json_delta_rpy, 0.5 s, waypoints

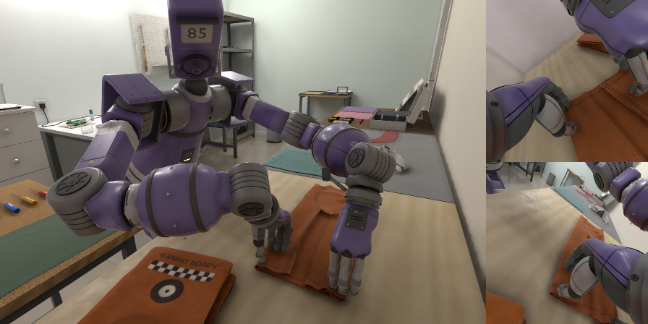R 496 -138 31, 0 0 -100, -21 98 0, 36, tips 15 22 124, 21 73 125, 4 72 125, -13 72 122. L 646 -105 31, 0 0 -100, -21 98 0, 36, tips 15 -22 124, 21 -72 125, 4 -73 125, -13 -73 122. Base. Camera 796 -537 418, -64 69 -34, 74 67 -2

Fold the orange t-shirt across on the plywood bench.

{"right": {"position": {"x": -0.3, "y": 0.1, "z": -8.5}, "thumb": {"thumb_x": 0.1, "thumb_y": -0.2, "thumb_z": 0.0}, "middle": {"middle_x": 0.0, "middle_y": -0.2, "middle_z": 0.0}}, "left": {"position": {"x": 0.2, "y": 0.0, "z": -8.1}, "rotation": {"roll": 0.0, "pitch": -0.1, "yaw": 0.0}, "grip": 0.38, "thumb": {"thumb_x": 0.1, "thumb_y": 0.2, "thumb_z": 0.0}, "index": {"index_x": 0.0, "index_y": -0.5, "index_z": 0.0}}, "base": {"forward": -0.1, "left": 0.0, "turn_left": 0.0}}
